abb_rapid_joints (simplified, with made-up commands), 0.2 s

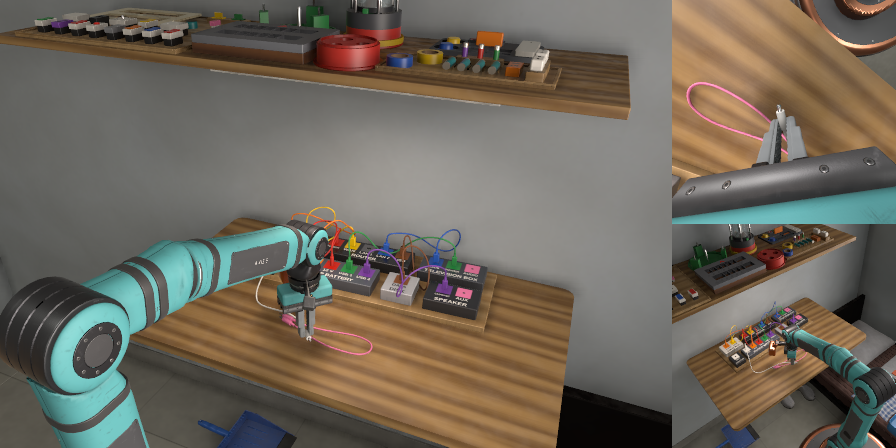R joints -6 -10 120 0 70 -52, 528 52 46, 0 0 -100, -85 52 0, 9. Base. Camera -248 -594 864, 71 52 -48, 59 -81 1
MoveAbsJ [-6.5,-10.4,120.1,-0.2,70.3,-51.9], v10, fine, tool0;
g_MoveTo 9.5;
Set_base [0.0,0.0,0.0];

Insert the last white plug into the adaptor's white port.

MoveAbsJ [-7.2,-10.4,119.0,0.1,71.0,-52.2], v30, fine, tool0;
g_MoveTo 7.7;
Set_base [0.0,-0.1,0.0];
